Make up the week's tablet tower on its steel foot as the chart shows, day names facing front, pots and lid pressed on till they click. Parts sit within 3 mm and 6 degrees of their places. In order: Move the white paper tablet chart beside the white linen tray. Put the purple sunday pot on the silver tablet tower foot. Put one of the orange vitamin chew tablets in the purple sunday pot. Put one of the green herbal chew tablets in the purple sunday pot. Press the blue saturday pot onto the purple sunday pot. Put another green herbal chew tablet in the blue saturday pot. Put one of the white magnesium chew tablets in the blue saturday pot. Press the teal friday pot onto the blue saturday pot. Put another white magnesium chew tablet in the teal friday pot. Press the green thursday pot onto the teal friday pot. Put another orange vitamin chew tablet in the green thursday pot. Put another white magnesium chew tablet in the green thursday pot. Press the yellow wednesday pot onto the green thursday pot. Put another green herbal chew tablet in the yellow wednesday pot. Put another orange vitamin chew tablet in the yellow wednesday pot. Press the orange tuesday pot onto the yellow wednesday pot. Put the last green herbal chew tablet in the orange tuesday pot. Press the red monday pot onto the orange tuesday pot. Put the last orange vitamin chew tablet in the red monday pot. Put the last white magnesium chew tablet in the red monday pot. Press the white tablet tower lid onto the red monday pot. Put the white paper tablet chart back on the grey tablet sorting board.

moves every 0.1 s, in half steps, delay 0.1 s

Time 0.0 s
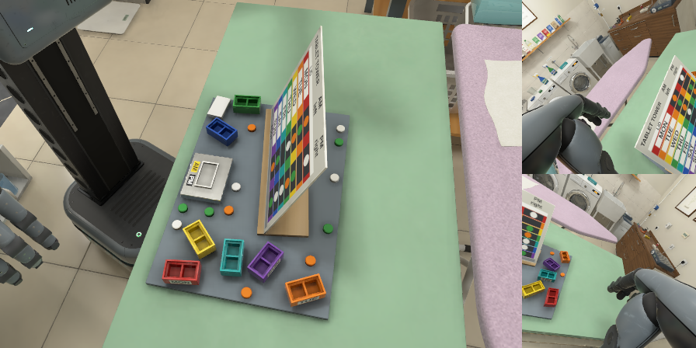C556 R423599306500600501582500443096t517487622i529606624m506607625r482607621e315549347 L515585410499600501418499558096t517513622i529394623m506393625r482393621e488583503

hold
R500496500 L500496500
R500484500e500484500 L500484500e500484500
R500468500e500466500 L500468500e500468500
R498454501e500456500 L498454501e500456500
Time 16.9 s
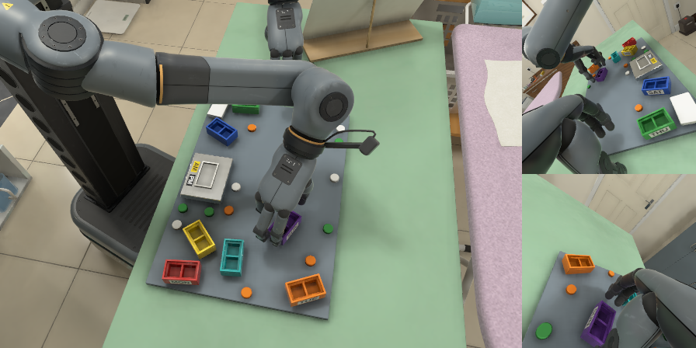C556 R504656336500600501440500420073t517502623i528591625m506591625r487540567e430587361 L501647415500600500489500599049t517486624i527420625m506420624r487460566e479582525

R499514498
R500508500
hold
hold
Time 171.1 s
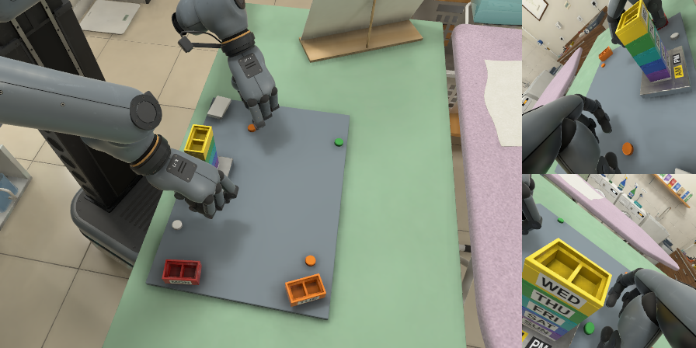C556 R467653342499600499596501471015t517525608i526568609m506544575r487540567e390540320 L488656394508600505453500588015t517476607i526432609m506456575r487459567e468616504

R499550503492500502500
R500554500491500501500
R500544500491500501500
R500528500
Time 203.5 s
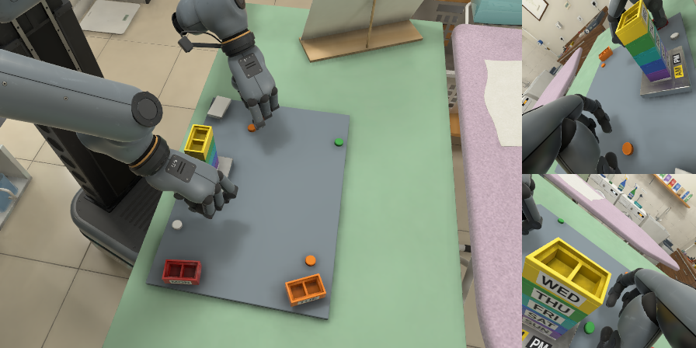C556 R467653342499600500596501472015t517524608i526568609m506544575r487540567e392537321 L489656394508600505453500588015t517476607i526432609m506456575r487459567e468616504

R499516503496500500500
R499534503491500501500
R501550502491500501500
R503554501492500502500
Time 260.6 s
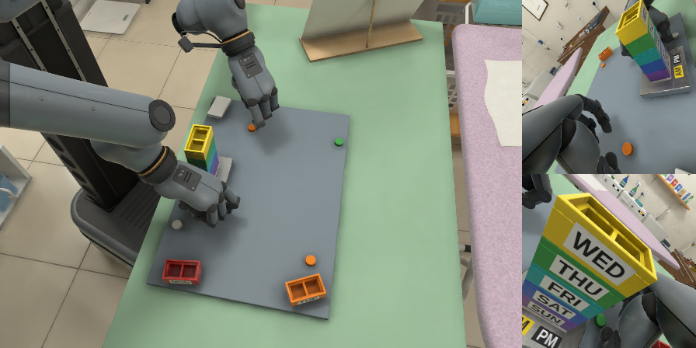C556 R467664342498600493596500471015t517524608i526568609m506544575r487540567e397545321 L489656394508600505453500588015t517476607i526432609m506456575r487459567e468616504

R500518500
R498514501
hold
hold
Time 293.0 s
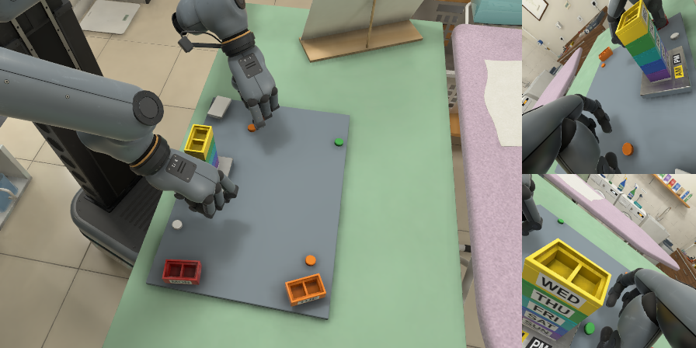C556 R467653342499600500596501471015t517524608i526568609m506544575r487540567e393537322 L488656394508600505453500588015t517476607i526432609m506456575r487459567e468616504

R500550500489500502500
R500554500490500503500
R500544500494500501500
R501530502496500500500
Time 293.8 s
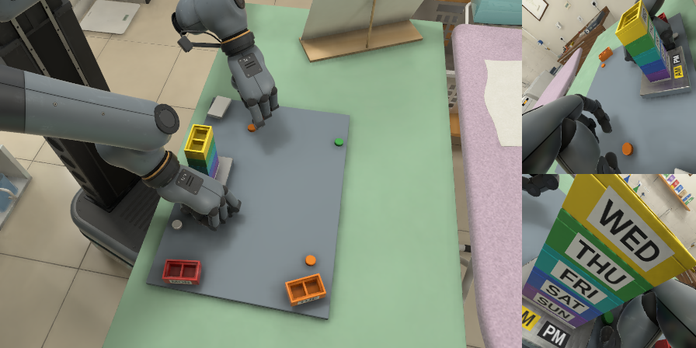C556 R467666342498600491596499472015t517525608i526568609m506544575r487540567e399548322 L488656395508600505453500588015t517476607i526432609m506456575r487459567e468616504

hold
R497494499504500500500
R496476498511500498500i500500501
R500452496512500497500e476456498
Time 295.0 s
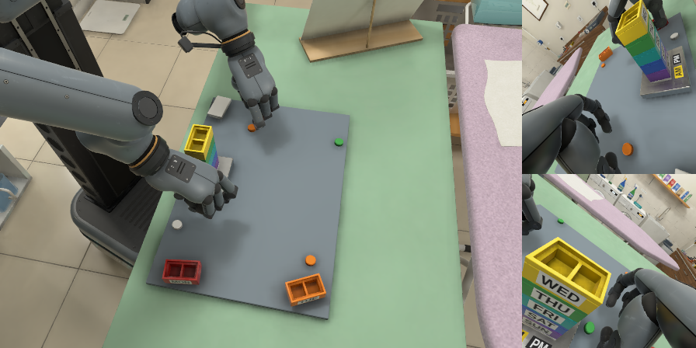C556 R467653342500600500596500471015t517524608i526568609m506544575r487540567e393537322 L488656394508600505453500588015t517476607i526432609m506456575r487459567e468616504

R501534502492500502500
R501550502490500503500
R500554500489500502500
R500544500491500501500
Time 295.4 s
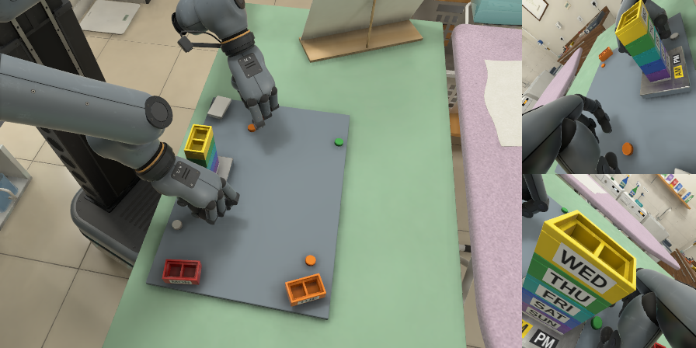C556 R467661342498600494596500472015t517524608i526568609m506544575r487540567e396542322 L488656394508600505453500588015t517476607i526432609m506456575r487459567e468616504

R498528501494500501500
R498518501
R500514500
hold
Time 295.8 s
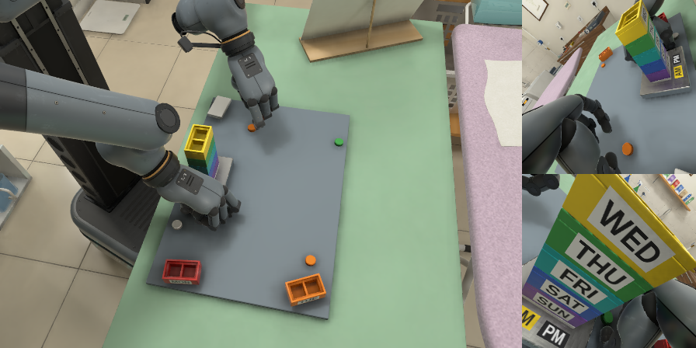C556 R467666342498600490596500472015t517524608i526568609m506544575r487540567e400548322 L488656394508600505453500588015t517476607i526432609m506456575r487459567e468616504

hold
hold
R497494499507500500500
R497476499511500498500i500501501
R501452497512500497500e478458499
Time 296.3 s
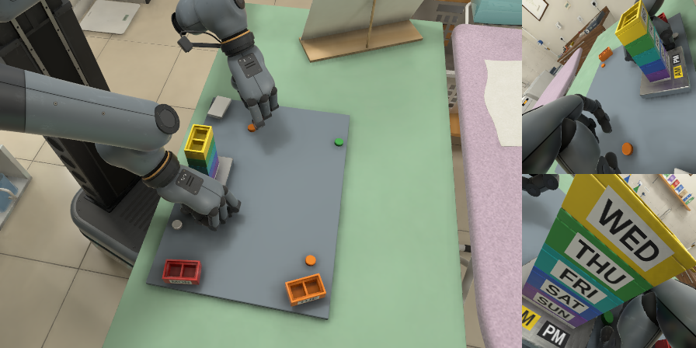C556 R467666342498600493596500472015t517524608i526568609m506544575r487540567e399548322 L488656394508600505453500588015t517476607i526432609m506456575r487459567e468616504

R499438498512500497500
R500444500
R498462501e481476499
R500482500
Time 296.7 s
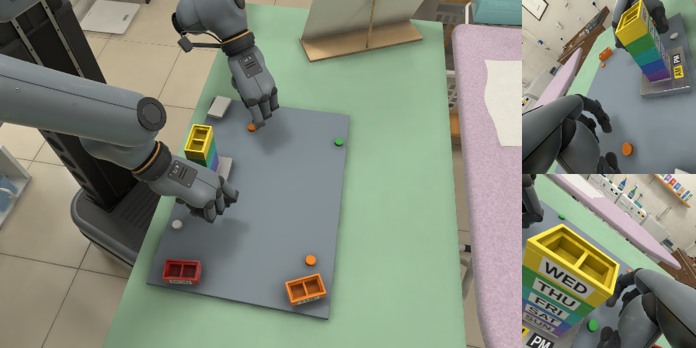C556 R467655342500600500596500472015t517524608i526568609m506544575r487540567e394539322 L488656394508600505453500588015t517476607i526432609m506456575r487459567e468616504

hold
hold
hold
R500516500496500500500
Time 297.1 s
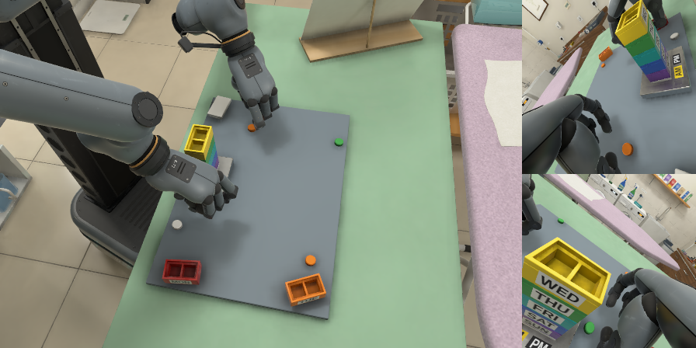C556 R467653342499600500596501472015t517524608i526568609m506544575r487540567e392537321 L488656394508600505453500588015t517476607i526432609m506456575r487459567e468616504

R501534502492500502500
R499550503490500503500
R501554502489500502500
R500544500491500501500
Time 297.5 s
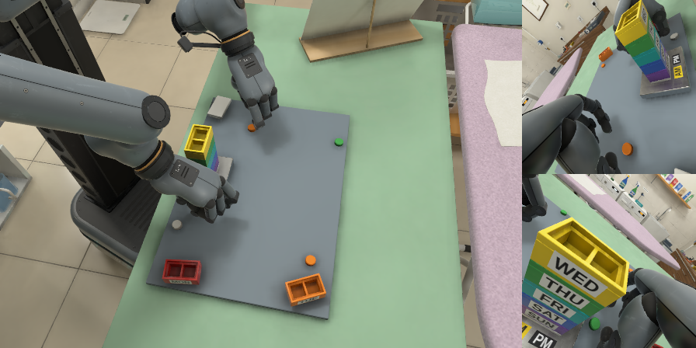C556 R467659342498600495596501472015t517524608i526568609m506544575r487540567e396542321 L488656394508600505453500588015t517476607i526432609m506456575r487459567e468616504

R500528500
R498518501497500499500
R498514501
R498510501
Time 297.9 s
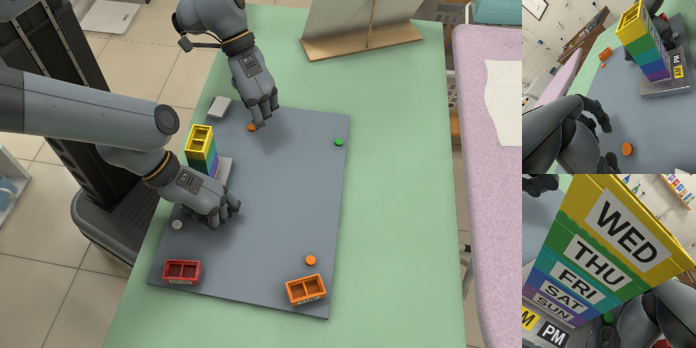C556 R467666342498600491596500472015t517524608i526568609m506544575r487540567e399548322 L488656394508600505453500588015t517476607i526432609m506456575r487459567e468616504

hold
hold
R497494499507500500500
R497476499511500498500
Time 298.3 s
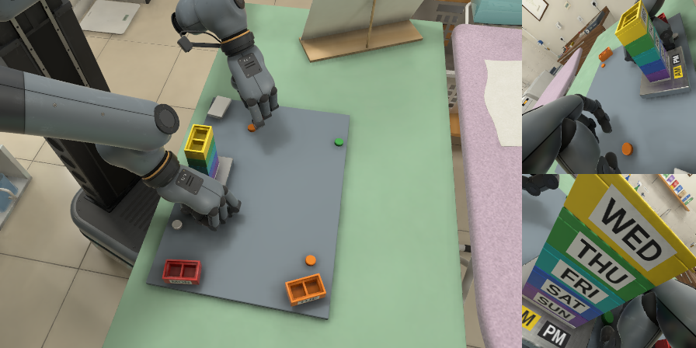C556 R467666343498600491596500472014t517525607i526568609m506544575r487540567e399549321 L488656394508600505453500588015t517476607i526432609m506456575r487459567e468616504

R501452497512500497500
R499438498511500498500
R500444500506500499500
R501462502
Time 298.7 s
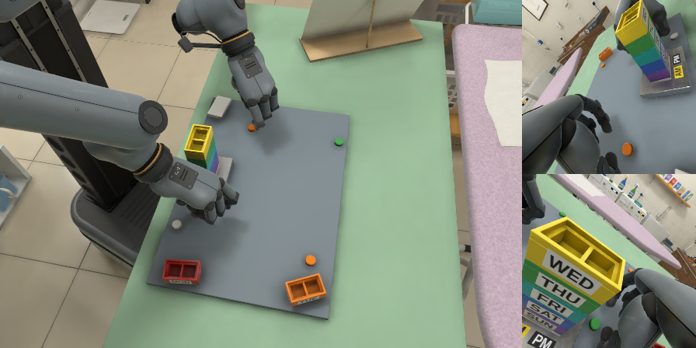C556 R467656342500600500596500471015t517524608i526569609m506544575r487540567e394542321 L488656394508600505453500588015t517476607i526432609m506456575r487459567e468616504

R500482500
hold
hold
hold
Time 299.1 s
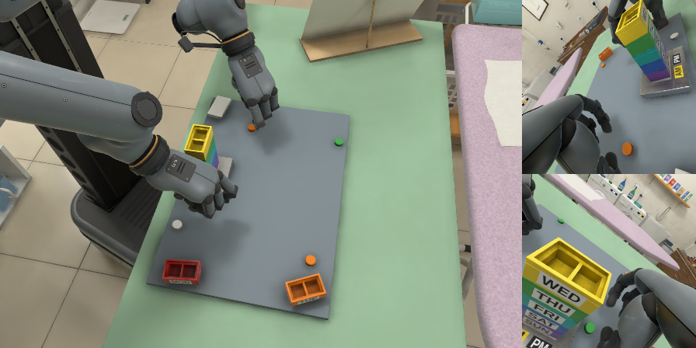C556 R467653342499600500596501471015t517524608i526569609m506544575r487540567e392538321 L489656394508600505453500588015t517476607i526432609m506456575r487459567e468616504

R500516500496500500500
R501534502492500502500
R501550502490500503500e530534503
R503554501489500502500e534538506
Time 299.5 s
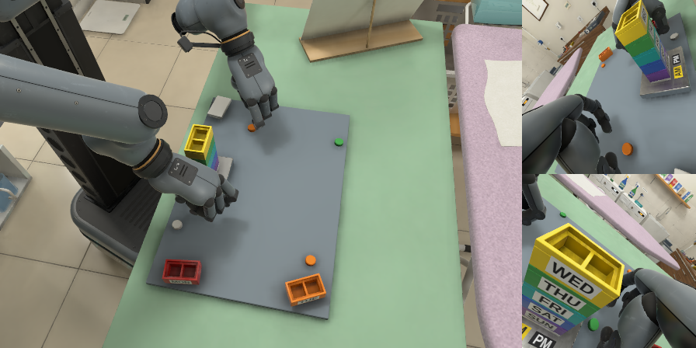C556 R467658342498600496596501472015t517524608i526569609m506544575r487540567e394541321 L488656394508600505453500588015t517476607i526432609m506456575r487459567e468616504

R501544502491500501500
R500528500
R498518501497500499500
R498512501
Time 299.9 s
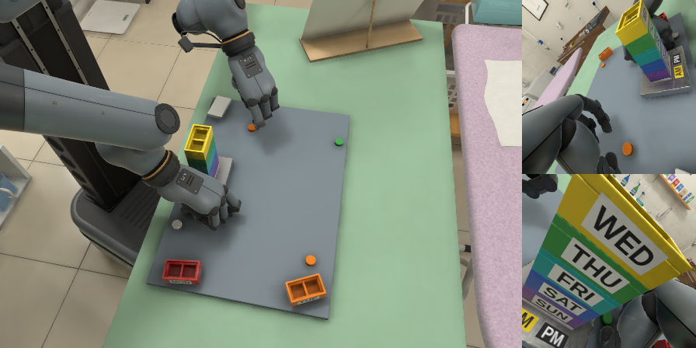C556 R467666342498600491596500471015t517524608i526568609m506544575r487540567e399547322 L488656394508600505453500588015t517476607i526432609m506456575r487459567e468616504

R498510501
hold
hold
R497494499505500501500
R497476499512500500500
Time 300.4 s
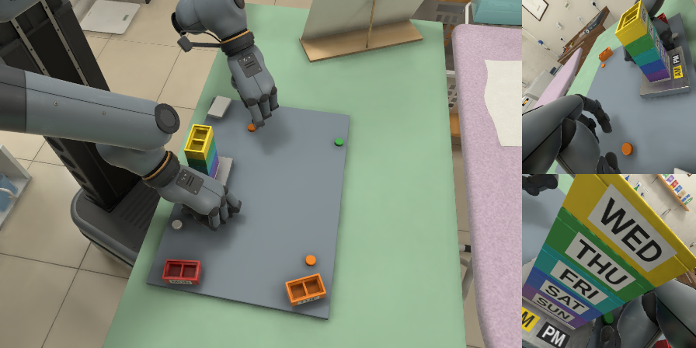C556 R467666342498600491596499471014t517525607i526568608m506544575r487540567e399549322 L488656395508600505453500588015t517476607i526432609m506456575r487459567e468616504

R501452497512500497500
R499436498511500498500
R500444500506500499500
R501464502
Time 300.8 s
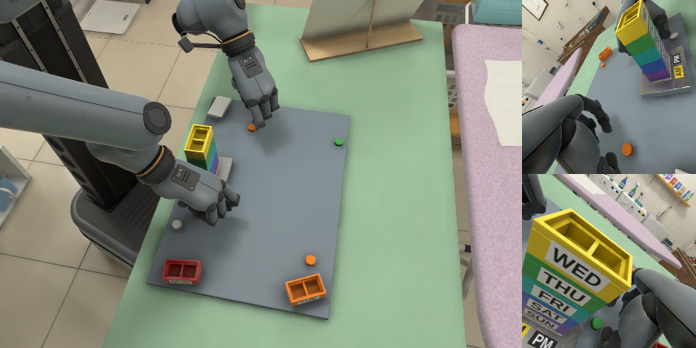C556 R467658342499600499596501471015t517524608i526569609m506544575r487540567e394541321 L488656394508600505453500588015t517476607i526432609m506456575r487459567e468616504

R500484500
hold
R500500500
hold
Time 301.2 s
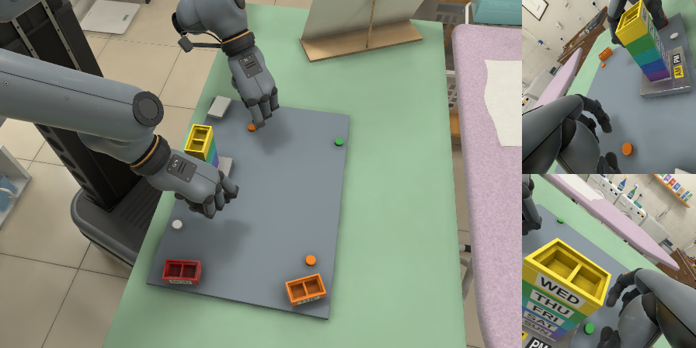C556 R467653342499600500596501471015t517524608i526569609m506544575r487540567e392537321 L489656394508600505453500588015t517476607i526432609m506456575r487459567e468616504

R498502501
R498516501497500502500
R498534501492500502500
R501548502489500502500
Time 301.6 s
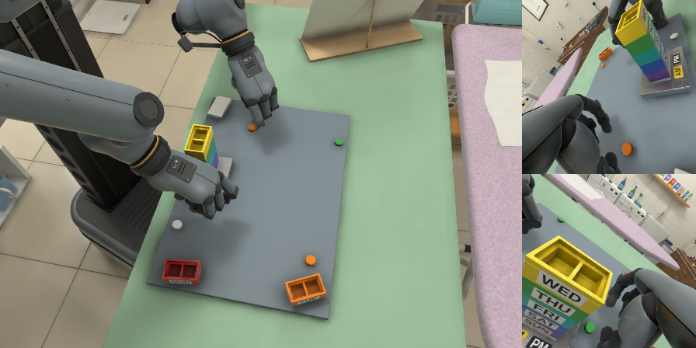C556 R467654342499600499596501471015t517524608i526569609m506544575r487540567e393538321 L488656394508600505453500588015t517476607i526432609m506456575r487459567e468616504

R501552502489500502500
R498542501
R498528501496500500500
R498520501
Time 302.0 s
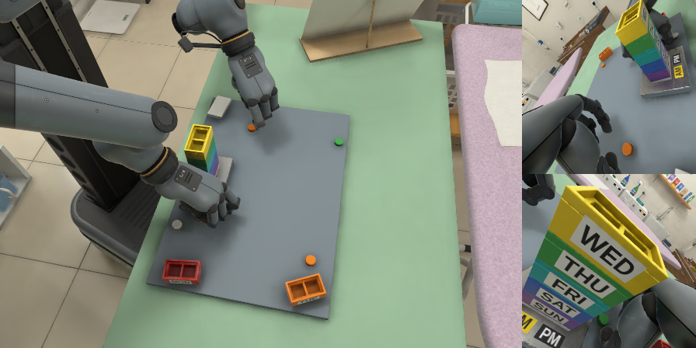C556 R467664342497600493596501472015t517524608i526569609m506544575r487540567e398546321 L489656394508600505453500588015t517476607i526432609m506456575r487459567e468616504

R498514501
R498510501
hold
hold
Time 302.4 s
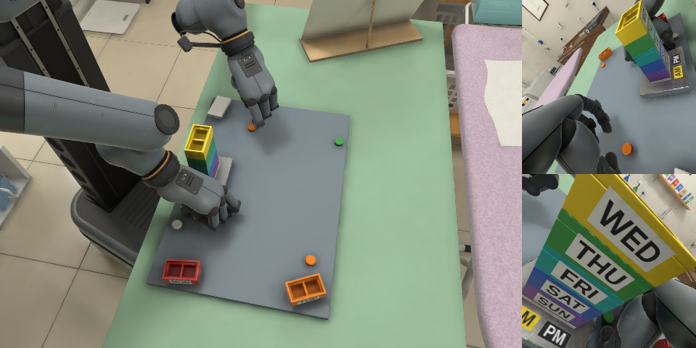C556 R467666343498600491596500471015t517525607i526568608m506544575r487540567e399549322 L488656395508600505453500588015t517476607i526432609m506456575r487459567e468616504

R497492499504500500500
R499474498511500498500i500500501e485474497
R501452497511500496500e478458499
R497438499510500497500e472450500
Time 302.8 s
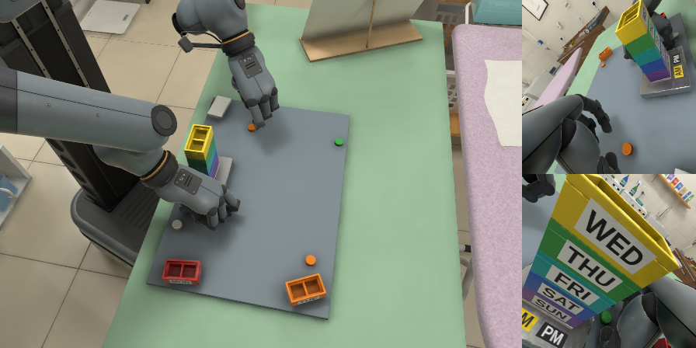C556 R467664342498600495596500471015t517524608i526568609m506544575r487540567e397546321 L489656394508600505453500588015t517476607i526432609m506456575r487459567e468616504

R498446501e478460502
R500462500
R500482500
hold
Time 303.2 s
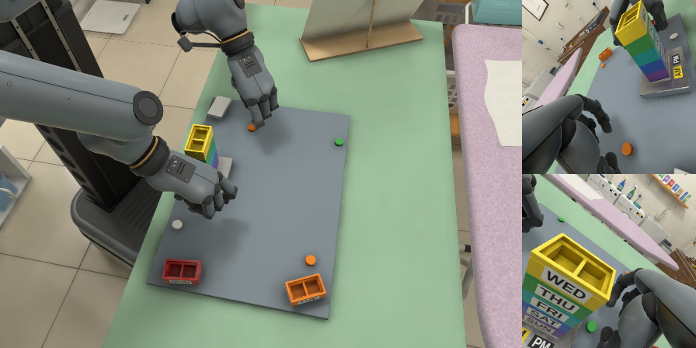C556 R467653342500600499596500471015t517524608i526568609m506544575r487540567e392538321 L488656394508600505453500588015t517476607i526432609m506456575r487459567e468616504

hold
hold
R500516500498500501500
R501534502494500501500
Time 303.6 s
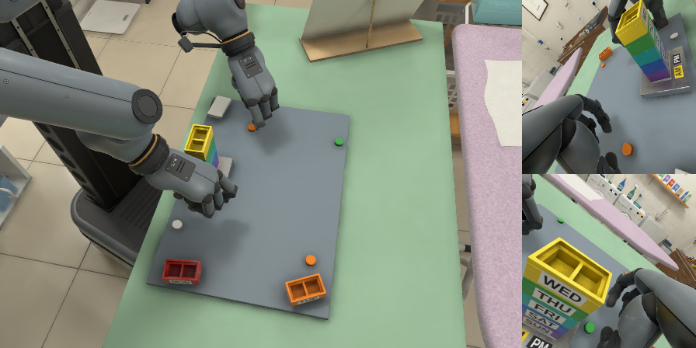C556 R467653342500600499596500471015t517524608i526568609m506544575r487540567e392537321 L488656394508600505453500588015t517476607i526432609m506456575r487459567e468616504

R503550501490500503500
R503554501490500503500
R500544500492500502500
R498530501
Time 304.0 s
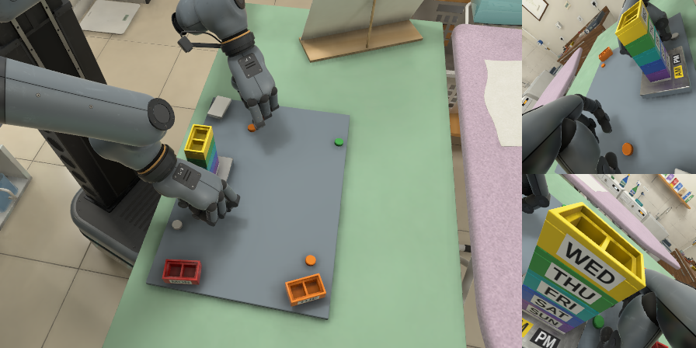C556 R467662342497600494596501471015t517524608i526568609m506544575r487540567e398545322 L488656394508600505453500588015t517476607i526432609m506456575r487459567e468616504

R498518501497500499500
R500512500
R499510498
hold
